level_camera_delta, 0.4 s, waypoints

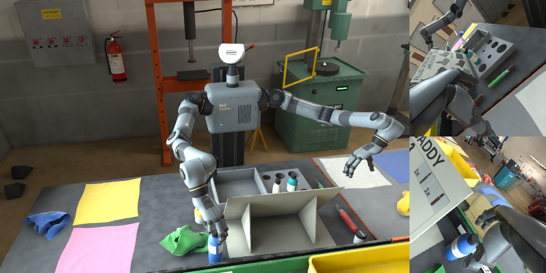R 5 793 729, 0 100 0, 53 -1 -85, 73, tips 17 2 124, 28 91 125, 6 92 125, -13 40 66. L 654 810 1060, 3 99 -14, 99 -1 12, 96, tips 17 13 122, 29 -106 123, 6 -107 125, -18 -107 121. Base. Camera 1782, -2 50 87, 100 4 0

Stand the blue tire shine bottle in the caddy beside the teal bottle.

R502538498500500500481t501517501i499491501m500491500r500500497 L501501500 B500500500
